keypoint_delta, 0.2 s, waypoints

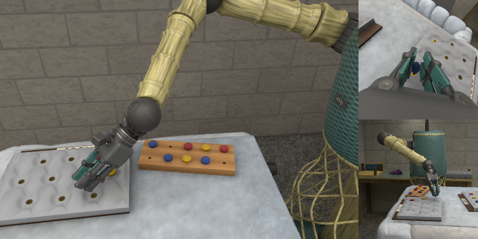R -245 578 516, -68 64 -35, -47 0 88, 19. Camera 681, 0 60 80, 100 0 0

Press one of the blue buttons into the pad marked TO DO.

R498502498492500516509500483
